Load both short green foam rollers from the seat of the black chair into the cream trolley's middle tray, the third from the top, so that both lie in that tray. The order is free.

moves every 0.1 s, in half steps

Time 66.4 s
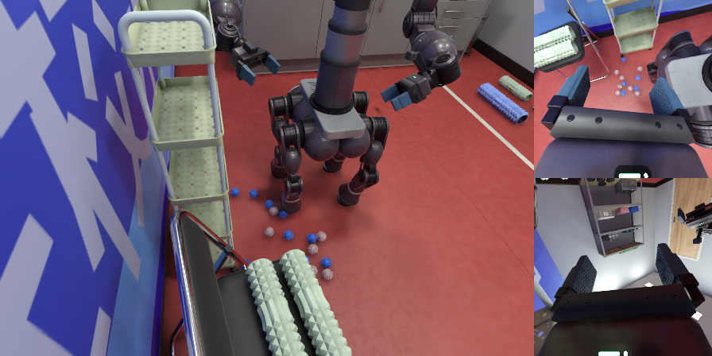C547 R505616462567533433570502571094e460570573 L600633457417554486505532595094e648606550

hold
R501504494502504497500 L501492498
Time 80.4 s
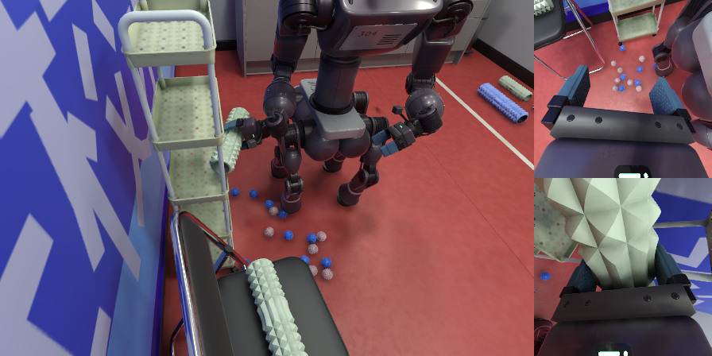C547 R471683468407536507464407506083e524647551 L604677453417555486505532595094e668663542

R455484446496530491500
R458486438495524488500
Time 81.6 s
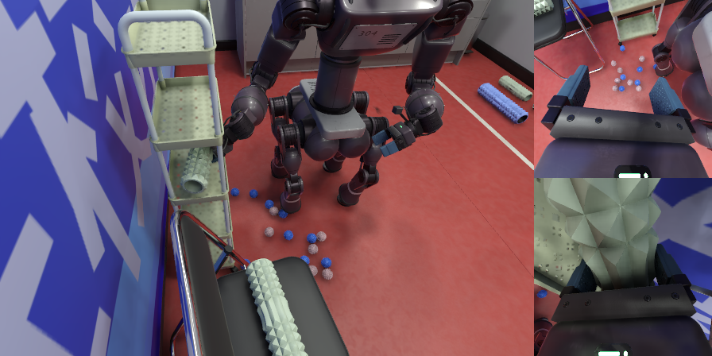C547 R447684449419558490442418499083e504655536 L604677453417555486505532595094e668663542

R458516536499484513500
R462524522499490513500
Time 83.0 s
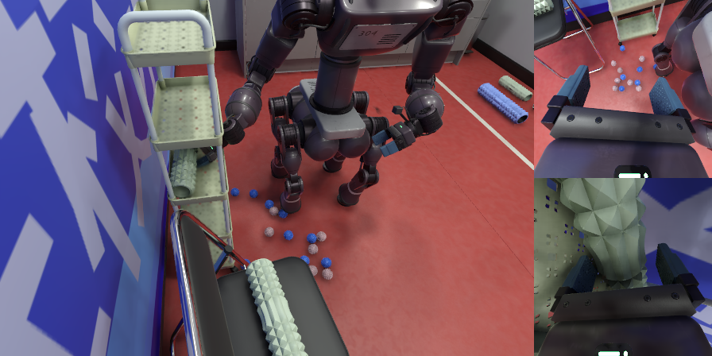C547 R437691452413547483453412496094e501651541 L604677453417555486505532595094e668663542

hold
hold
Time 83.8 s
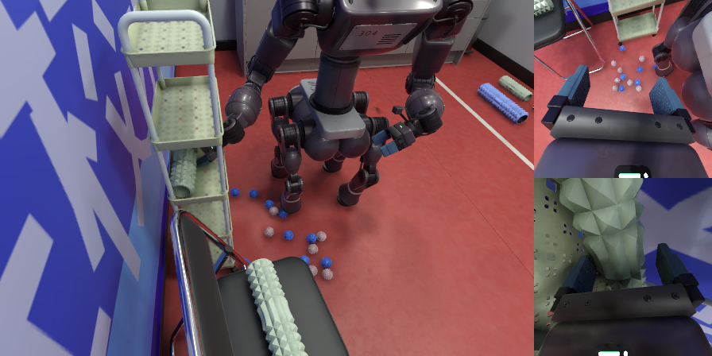C547 R437690452413547483453412496094e501651541 L604677453417555486505532595094e668663542

R512472503
R530470504
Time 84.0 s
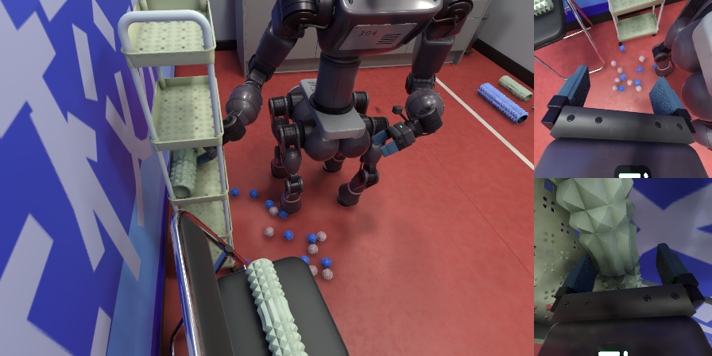C547 R439687453413547483453412496094e501650542 L604677453417555486505532595094e668663542

R553472501500504500500
R570478495501508498500
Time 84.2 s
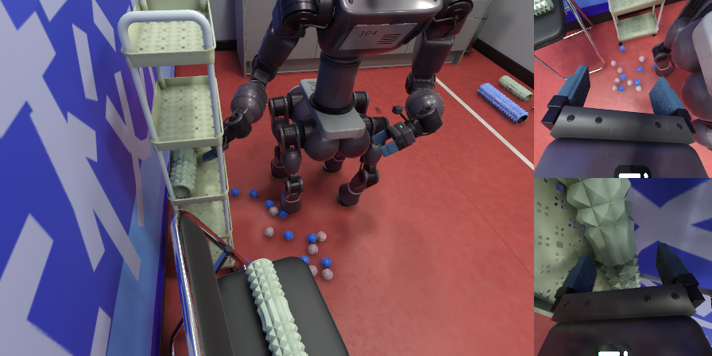C547 R445684453413547485453412497094e504650543 L604677453417555486505532595094e668663542

R583484477504514493500
R586486460503520490500
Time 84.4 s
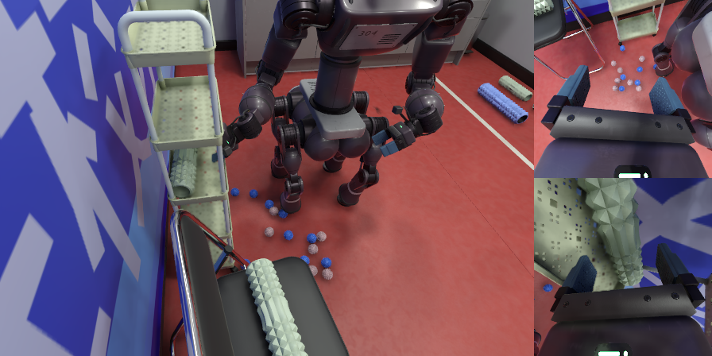C547 R454682450414550490450414498094e510654540 L604677453417555486505532595094e668663542

R590490449503520490500e545552427
R593494445503514490500
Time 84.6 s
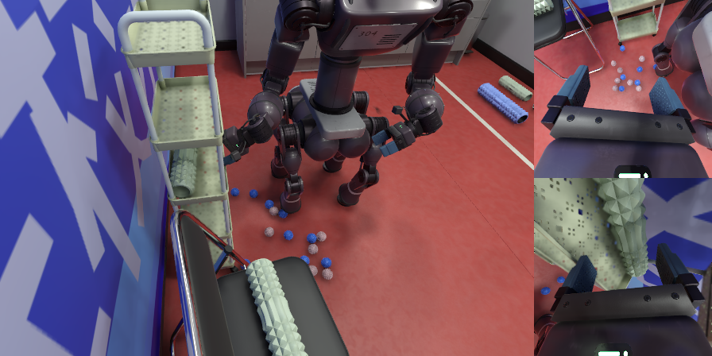C547 R464681444415553497447415501094e515659533 L604677453417555486505532595094e668663542

R593498448501500491500
R595500449499486495500
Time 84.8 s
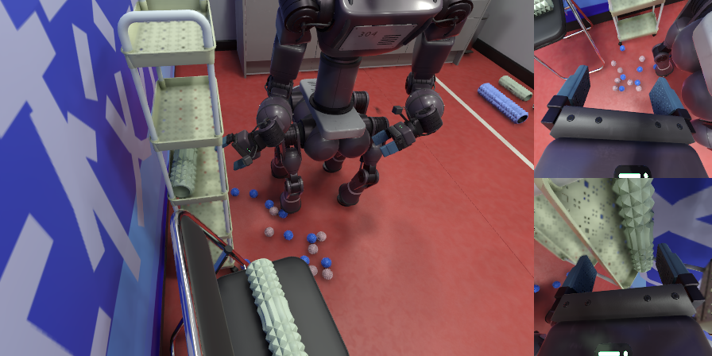C547 R474681439417556495444417500094e520663527 L604677453417555486505532595094e668663542

R594502451498476499500
R594506451497470501500
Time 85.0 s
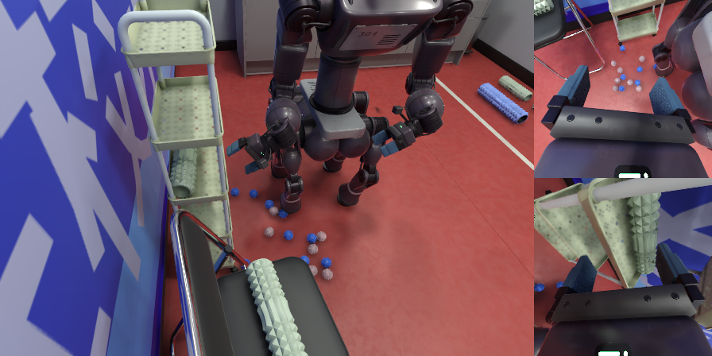C547 R482681435418556490444417497094e523664525 L604677453417555486505532595094e668663542

R596506452496468500500
R596504452497468498500
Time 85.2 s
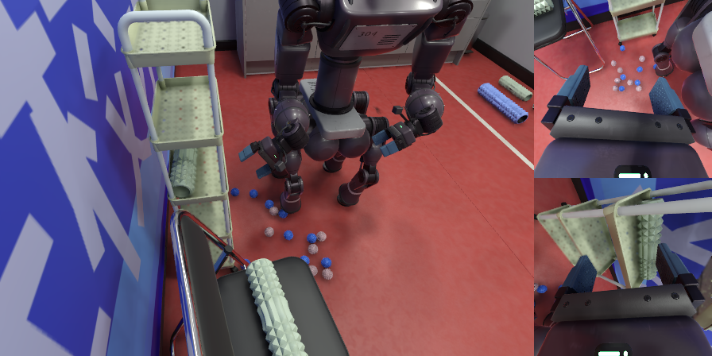C547 R495681428420556477445417490094e525664525 L604677453417555486505532595094e668663542

R593506448497470498500e508506482
R588506445497474498500
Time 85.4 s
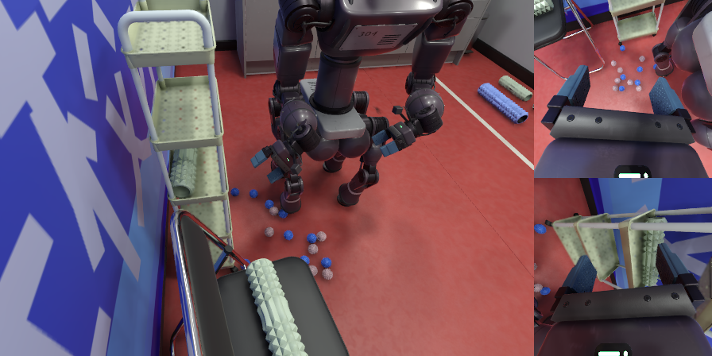C547 R505682422424556467446417485094e527664523 L604677453417555486505532595094e668663542

R579506440498480499500
R574506434499484497500
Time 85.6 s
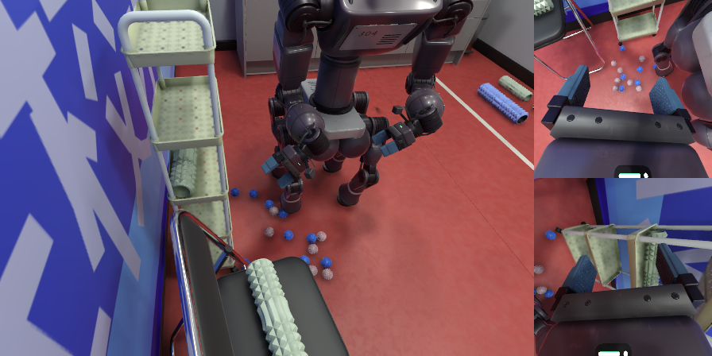C547 R513683416426556462447417482094e529666519 L604677453417555486505532595094e668663542

R567506426499490497500
R561506420
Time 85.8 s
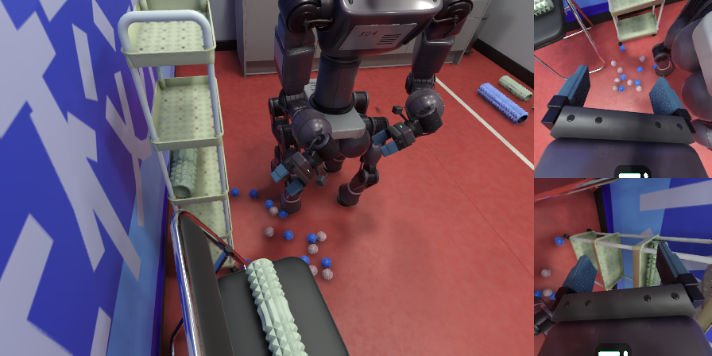C547 R520683408428556460447418481094e532668512 L604677453417555486505532595094e668663542

R553506413498502499500
R545506408498506496500
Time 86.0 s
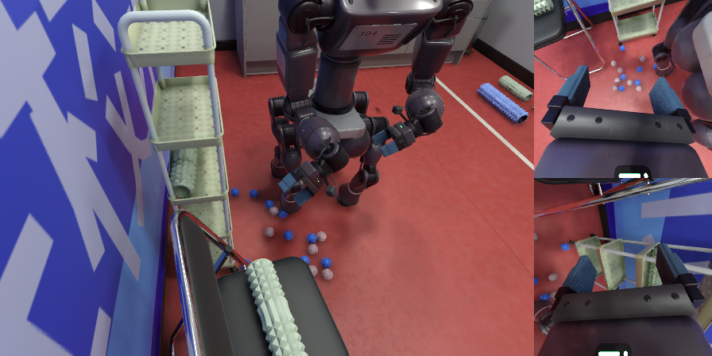C547 R526684398428556460446418482094e536670502 L604677453417555486505532595094e668663542

R538506404498510496500e534506390
R534506404500512496500e532500387
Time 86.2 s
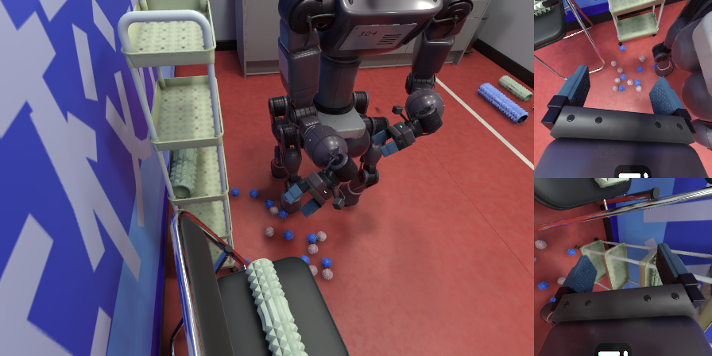C547 R529684390427557462445418484094e540671490 L604677453417555486505532595094e668663542

R524506400502512492500e529492387
R515508400502510489500
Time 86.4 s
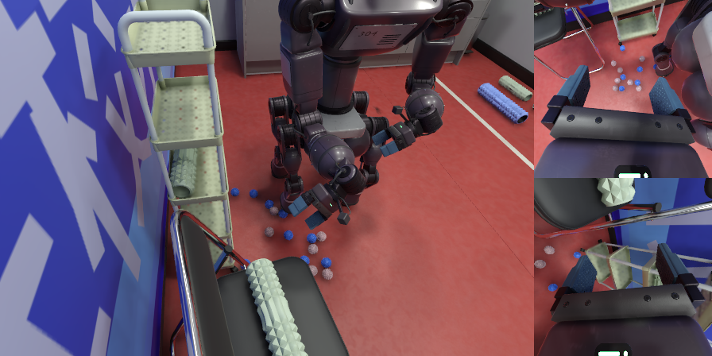C547 R532685380427559466442420486094e543670478 L604677453417555486505532595094e668663542

R507510402504506486500
R499512404507504481500
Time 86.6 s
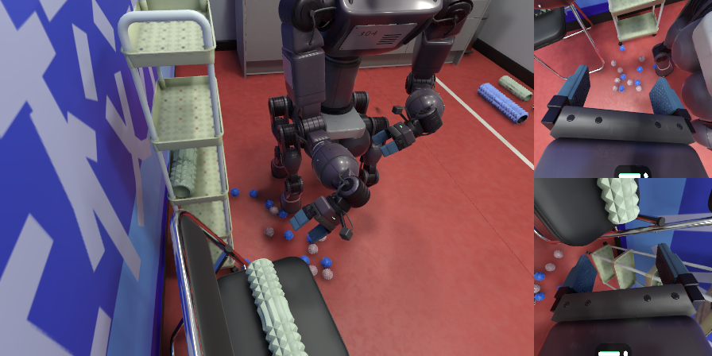C547 R533687366430564470437424486094e545668467 L604677453417555486505532595094e668663542

R488512402507500476500
R479514402507498472500
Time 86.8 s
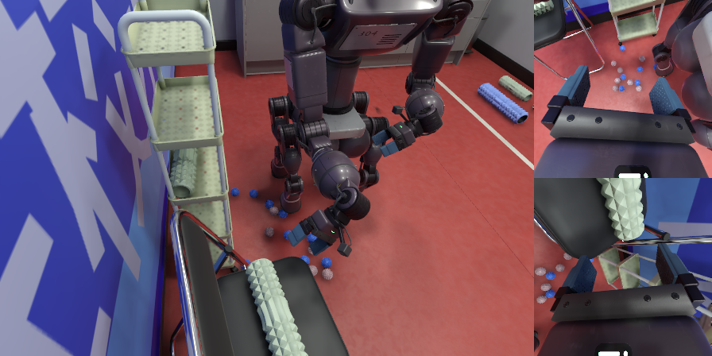C547 R531688356436571472430430484094e546665456 L604677453417555486505532595094e668663542

R469516403509496468500
R465514403510494467500
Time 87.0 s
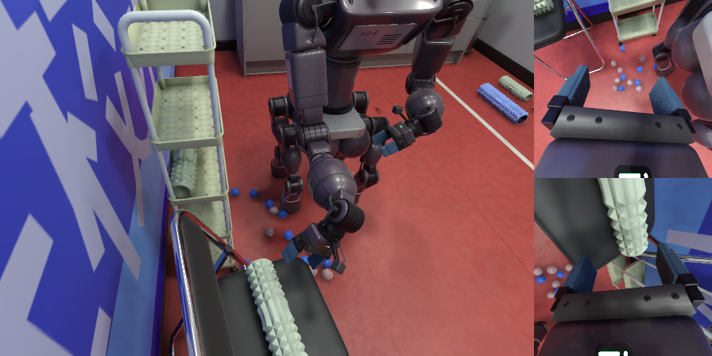C547 R528690345445579474423440481094e544661445 L604677453417555486505532595094e668663542

R462514403511492465500
R462514408510494467500
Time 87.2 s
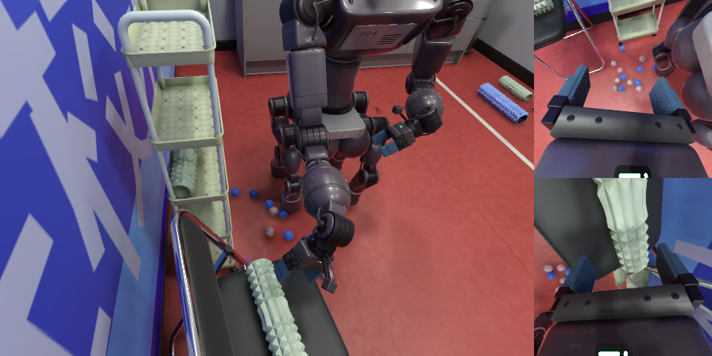C547 R524691334456587476416451476094e542656435 L604677453417555486505532595094e668663542

R467512425507496472500
R478508447505496480500
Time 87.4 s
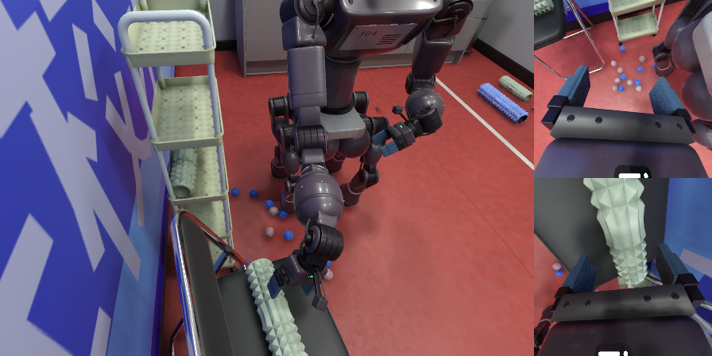C547 R521693327464591478412460474094e538650425 L604677453417555486505532595094e668663542

R487504474503496488500
hold
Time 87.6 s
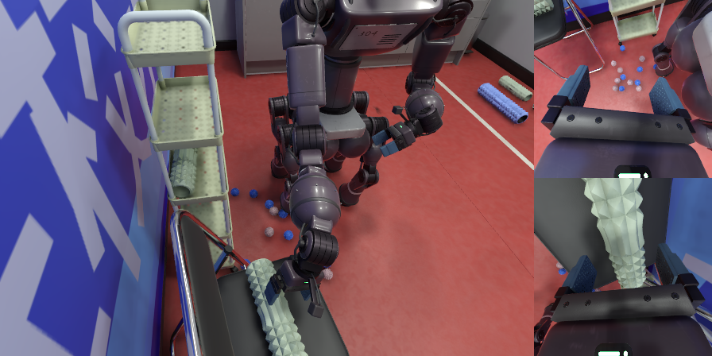C547 R520693325468592479411463473094e537647421 L604677453417555486505532595094e668663542

hold
hold
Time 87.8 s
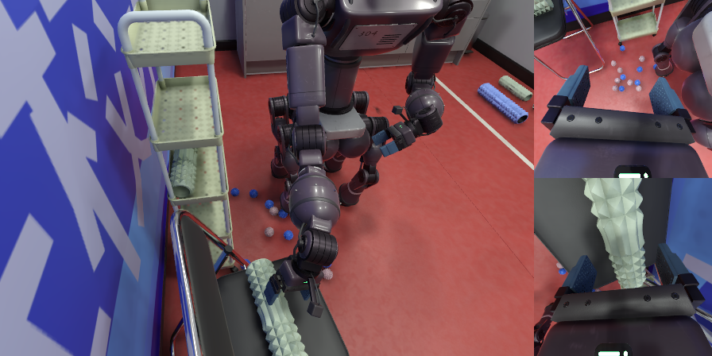C547 R520693325468592479411463473094e536647421 L604677453417555486505532595094e668663542

R493522496499498502500
R485544494
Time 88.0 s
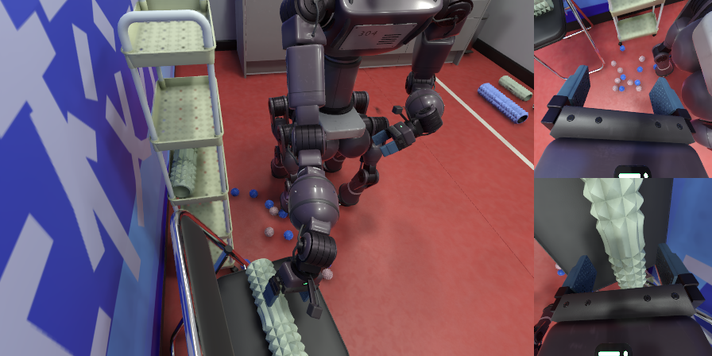C547 R519694325468592478412462472094e536647421 L604677453417555486505532595094e668663542

R477560491498498499500
R478560490498498499500
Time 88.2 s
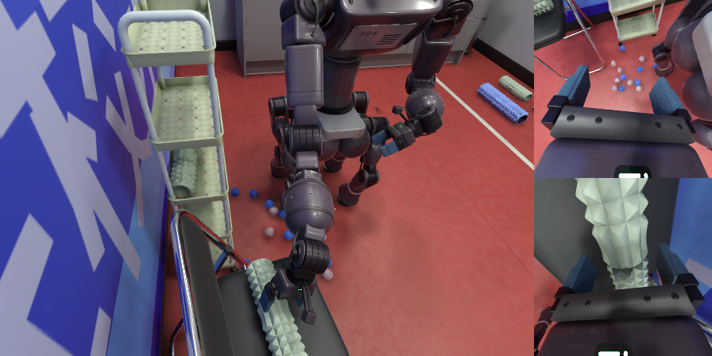C547 R516703323468592477412462472094e534646420 L604677453417555486505532595094e668663542

R477558491
R482552492
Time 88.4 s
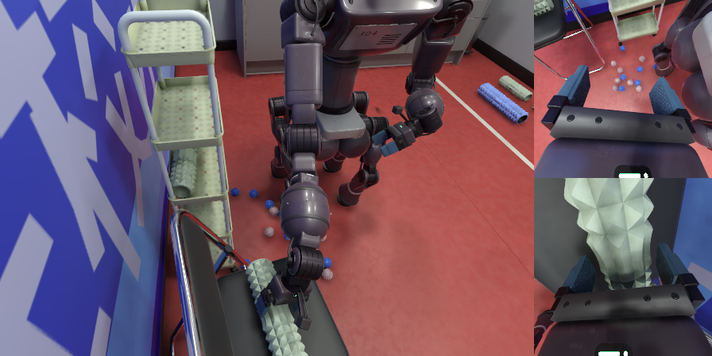C547 R514709323468592477412462472094e532643417 L604677453417555486505532595094e668663542

R487536495
R492520498498500499460
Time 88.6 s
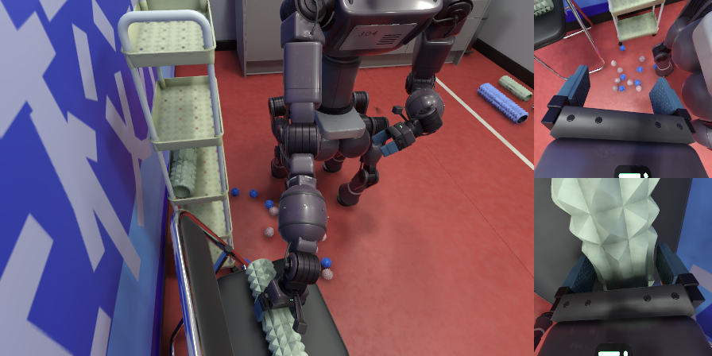C547 R513712322468592477412462472094e530640414 L604677453417555486505532595094e668663542

R496510500500500500460
R498506499500500500460
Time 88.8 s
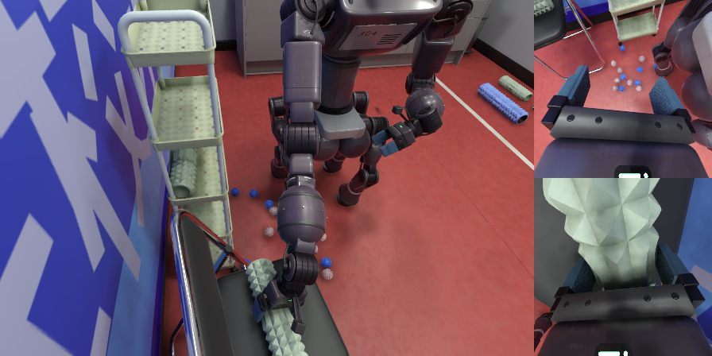C547 R512713322468592477412462472094e529639413 L604677453417555486505532595094e668663542

hold
R499500502500500500460
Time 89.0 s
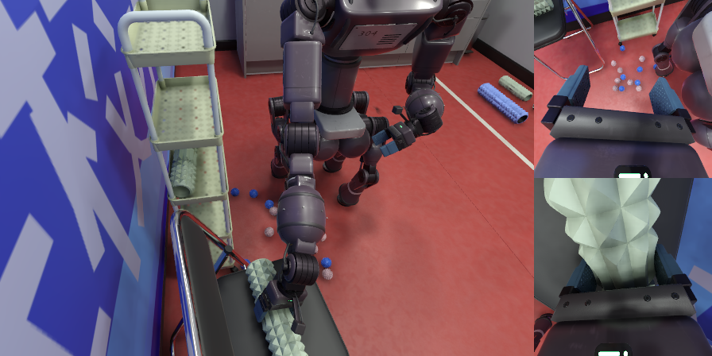C547 R512713322468592477412462472084e529639413 L604677453417555486505532595094e668663542

R500500500500500500490
R500500500500500500490
R500500500500500500490
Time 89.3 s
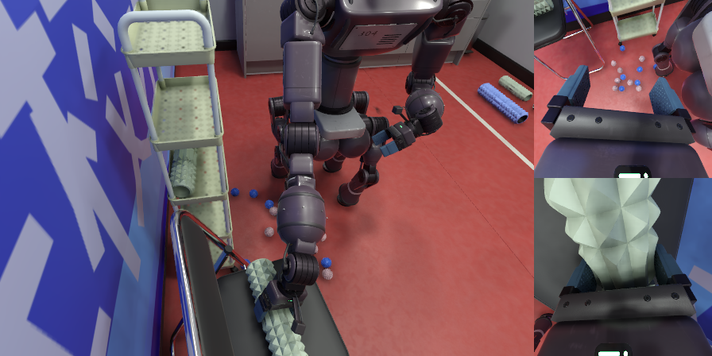C547 R512713322468592477412462472084e529639413 L604677453417555486505532595094e668663542

hold
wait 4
R503482502
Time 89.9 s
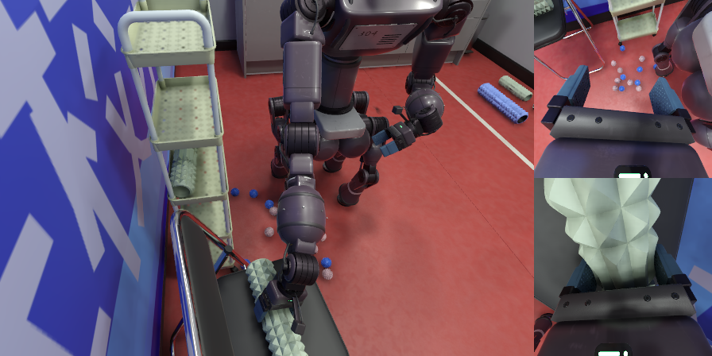C547 R512713322468592477412462472084e529639413 L604677453417555486505532595094e668663542

R507460504
R511442509498500503500
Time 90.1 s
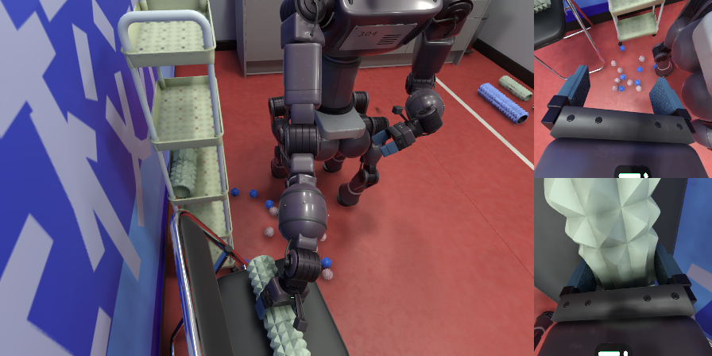C547 R513709322468592477412462472084e531642416 L604677453417555486505532595094e668663542

R517434519498502508500
R528444542495504516500
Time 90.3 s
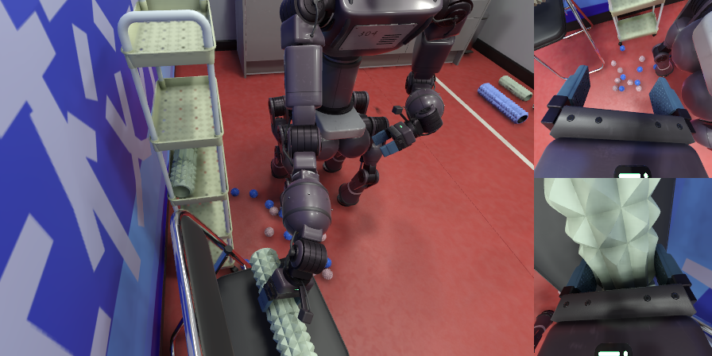C547 R515700325464590476413459473084e533646421 L604677453417555486505532595094e668663542

R535454562491506523500
R542468583489510531500e545562594
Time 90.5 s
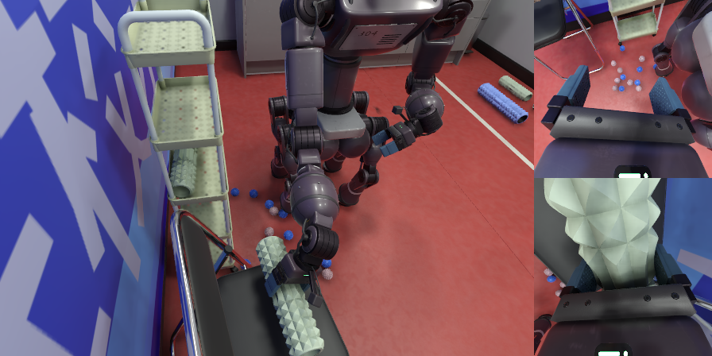C547 R519696333456586474417450477084e536653429 L604677453417555486505532595094e668663542

R547472590487510534500
R548474596489510535500
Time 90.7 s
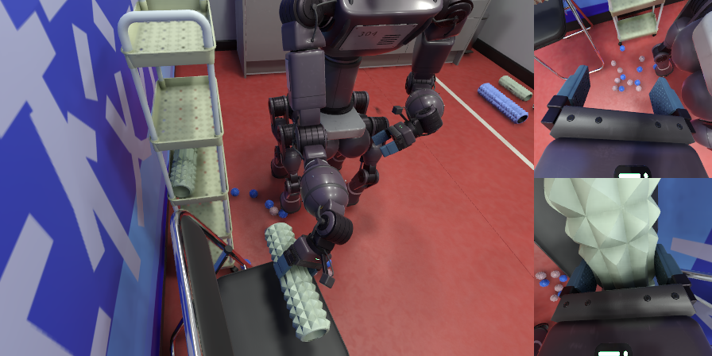C547 R523694340447580472421441481084e541659440 L604677453417555486505532595094e668663542

R542474594490510533500
R534476596491508532500
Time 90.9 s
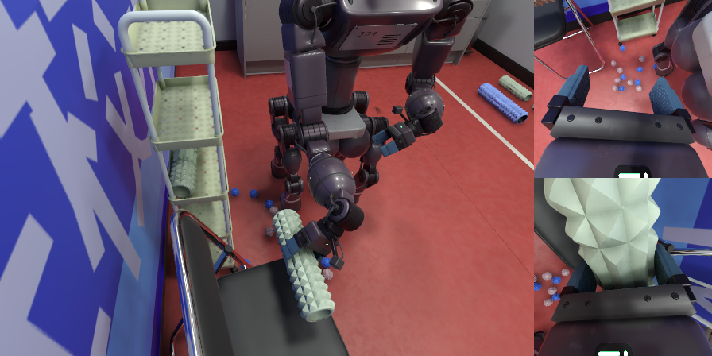C547 R529690353435570471430430488084e544663449 L604677453417555486505532595094e668663542

R524478598493506528500
R511480599495504525500
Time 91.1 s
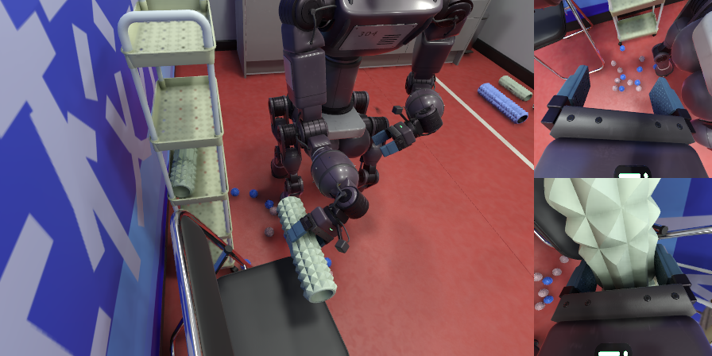C547 R531688364428563471437423491084e546666459 L604677453417555486505532595094e668663542

R502482599497500521500
R491486602497498517500
